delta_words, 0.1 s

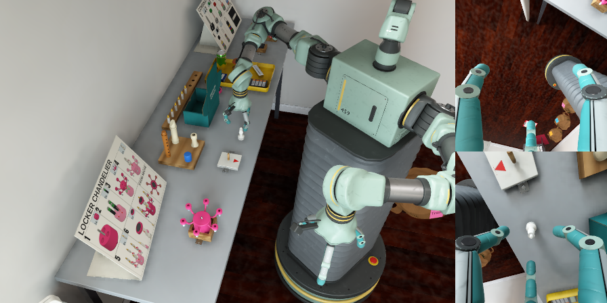R 26 1128 1251, 0 100 0, -43 0 90, 81, tips 0 -48 146, 42 24 147, -42 24 146. L 218 834 468, 0 100 0, -64 0 77, 142, tips 0 82 147, 71 -41 147, -71 -41 147. Base. Camera 1236, -2 72 69, 100 2 0

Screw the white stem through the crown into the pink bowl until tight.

R right 2 down 4 away 7 tipaway 0 open 1t500500500i500500500m500500500 B500500500
